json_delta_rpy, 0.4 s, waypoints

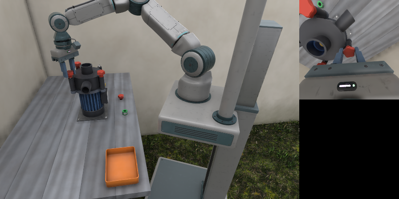R 624 122 1025, 0 0 -100, 17 99 0, 36. Base. Camera 30 814 1401, 24 -82 -52, -96 -29 2

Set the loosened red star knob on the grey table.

{"arm": {"position": {"x": 1.9, "y": 0.6, "z": 6.0}, "rotation": {"roll": 0.2, "pitch": -0.6, "yaw": 49.0}, "grip": 0.24}, "base": {"forward": -0.2, "left": 0.0, "turn_left": 0.0}}
